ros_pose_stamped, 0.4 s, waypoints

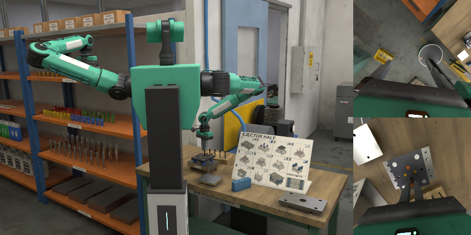R 465 -167 142, 0 1 -100, 68 74 1, 12. L 301 504 642, 0 0 -100, 0 -100 0, 110. Base. Camera -1424 -196 773, 97 11 -22, 10 -99 -4
right_pose: {position: {x: 0.4652, y: -0.1671, z: 0.1423}, orientation: {x: -0.363, y: -0.932, z: -0.006, w: 0.004}}
right_gripper: {position: 0.0117}
left_pose: {position: {x: 0.3009, y: 0.5043, z: 0.6424}, orientation: {x: 1.000, y: 0.000, z: -0.001, w: 0.001}}
left_gripper: {position: 0.1100}
base: {forward: 0.0000, left: 0.0000, turn_left: 0.000}

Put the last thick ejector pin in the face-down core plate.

right_pose: {position: {x: 0.4659, y: -0.1674, z: 0.1315}, orientation: {x: -0.361, y: -0.933, z: -0.002, w: -0.001}}
right_gripper: {position: 0.0000}
left_pose: {position: {x: 0.3008, y: 0.5045, z: 0.6423}, orientation: {x: 1.000, y: 0.000, z: 0.000, w: 0.001}}
base: {forward: 0.0002, left: 0.0004, turn_left: 0.000}
